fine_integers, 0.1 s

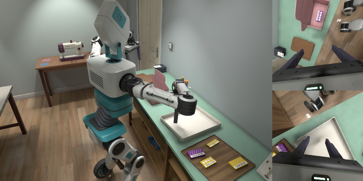R 324 -329 97, 0 1 -100, 79 61 1, 71. L 443 281 300, 15 2 -99, -98 -16 -15, 128. Base. Camera -516 -987 896, 53 69 -49, 79 -62 -2
32367,-32872,9709,-13849,-28183,-117,7115,44321,28098,29950,-23018,19562,-1544,12800,0,0,0

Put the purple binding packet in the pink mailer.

30566,-37993,9761,-12167,-28979,13,7115,44309,28103,29966,-23011,19554,-1538,12800,-6,1,2
